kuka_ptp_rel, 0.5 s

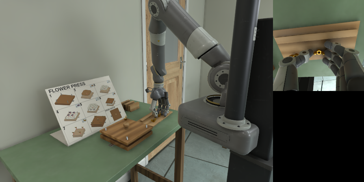R joints -27 38 -38 124 35 38 26, 493 -50 832, 0 0 -100, 16 -99 0, 35, tips 0 -28 175, 30 26 177, 0 30 178, -30 25 177. Torso joints 753. Base. Camera -293 671 1279, 79 -55 -27, -58 -81 -3

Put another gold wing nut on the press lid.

PTP_REL {A1 -1.09, A2 -1.10, A3 -1.20, A4 0.19, A5 -1.52, A6 1.05, A7 0.81}
GRIP(19.5)
SET_index({index_x 0.0, index_y -1.3, index_z 0.3})
SET_middle({middle_x 0.0, middle_y -2.0, middle_z -0.6})
SET_ring({ring_x 0.0, ring_y -1.4, ring_z 0.3})
